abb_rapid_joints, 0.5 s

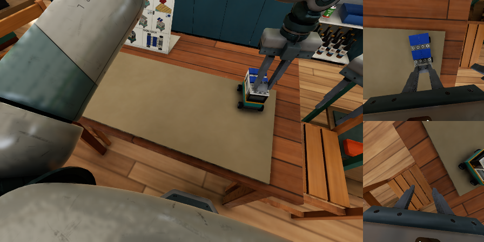R joints 103 62 -98 114 -83 91 -83, 533 -361 114, 0 0 -100, 71 70 0, 60. L joints 109 -3 -103 80 112 -80 85, 569 -142 145, 0 0 -100, 10 -100 0, 30. Torso joints 553. Base. Camera 123 16 515, 52 15 -84, 27 -96 0
T_ROB_R: MoveAbsJ [103.4,62.2,-98.1,114.3,-83.3,90.6,-82.9], vmax, fine, tool0;
T_ROB_R: g_MoveTo 60.0;
T_ROB_L: MoveAbsJ [109.4,-3.4,-103.1,80.3,111.6,-80.0,85.0], vmax, fine, tool0;
T_ROB_L: g_MoveTo 30.5;
Set_torso [552.9];
Set_base [0.0,0.0,0.0];

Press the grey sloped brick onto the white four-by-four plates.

T_ROB_L: MoveAbsJ [108.2,-3.5,-103.7,80.6,110.6,-79.0,85.4], vmax, fine, tool0;
T_ROB_L: g_MoveTo 0.0;
